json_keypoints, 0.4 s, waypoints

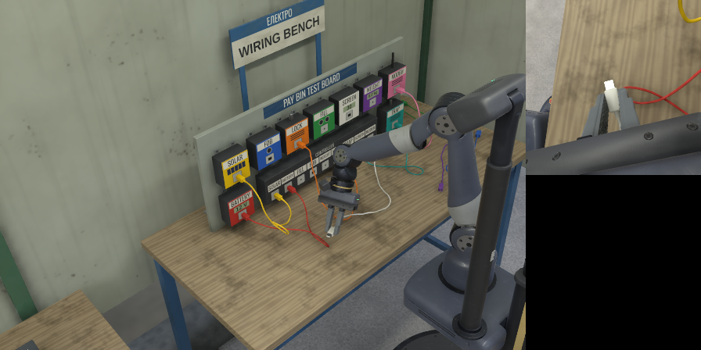R 366 251 77, -18 47 -87, 93 38 1, 17. Base. Camera -602 1150 1242, 67 -46 -58, -62 -78 -8
{"arm": {"points": [387.3, 195.2, 180.4, 349.0, 244.3, 76.3, 382.9, 258.2, 76.8]}, "base": [0.0, 0.0, 0.000]}

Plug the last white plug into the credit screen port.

{"arm": {"points": [407.0, 114.2, 230.0, 400.9, 174.9, 126.2, 420.9, 174.0, 126.5]}, "base": [-0.1, -0.1, 0.000]}
